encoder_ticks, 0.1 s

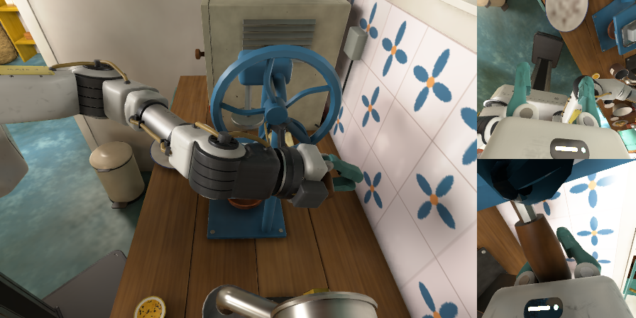R joints -7 108 -92 101 -3 -60 17, 491 -603 323, 79 -56 -26, 19 -18 96, 2. L joints 21 46 87 77 134 -97 -123, 445 -32 494, 0 0 -100, 0 -100 0, 72. Torso joints 851. Camera 199 -675 605, 50 52 -69, 72 -70 0
1963,3275,1005,3202,2009,1361,2242,2,2286,2570,3035,2923,3570,947,653,72,851

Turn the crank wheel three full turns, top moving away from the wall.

1991,3249,970,3166,1970,1370,2267,6,2290,2570,3036,2928,3571,950,653,72,853
